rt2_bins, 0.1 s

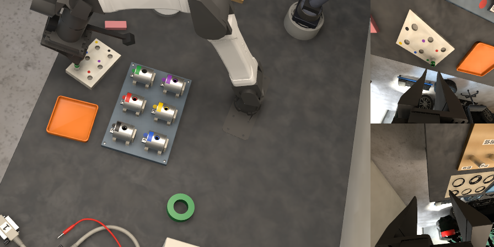R 352 -325 127, 37 19 -91, -30 95 8, 75. L 476 403 71, 27 7 -96, -24 97 0, 25. Camera 129 1020 1205, 4 -44 -89, -92 -37 14

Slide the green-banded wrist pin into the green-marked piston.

0 128 128 128 128 128 128 0 128 128 126 128 129 129 171
